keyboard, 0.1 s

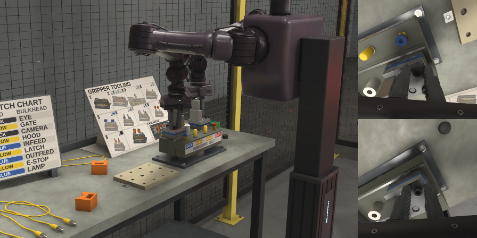R 91 517 2069, 5 100 -8, 88 -1 47, 20. L -9 518 1876, -3 100 8, -91 0 -41, 20. Base. Camera 657, 0 25 97, 100 -1 0

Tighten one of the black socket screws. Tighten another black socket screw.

R> e3 x13 L> e3 x14
